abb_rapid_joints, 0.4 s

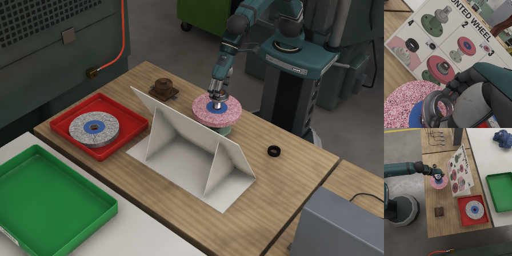R joints -4 30 71 42 0, 727 60 175, 0 0 -100, 100 6 0, 41, tips 15 19 124, 22 74 125, 4 75 125. Torso joints 471. Base. Camera 1902 752 1180, -62 -43 -65, -59 81 4
MoveAbsJ [-3.9,29.5,71.2,42.2,0.2], vmax, fine, tool0;
g_MoveTo 40.6;
Set_thumb [14.8,18.7,124.2];
Set_index [21.8,73.5,124.9];
Set_middle [3.9,75.2,125.0];
Set_torso [471.1];
Set_base [0.0,0.0,0.0];

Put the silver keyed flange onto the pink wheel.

MoveAbsJ [-3.3,29.3,72.3,41.2,0.0], vmax, fine, tool0;
g_MoveTo 25.7;
Set_thumb [16.2,38.6,120.1];
Set_index [21.1,61.2,122.2];
Set_middle [4.2,67.8,123.1];
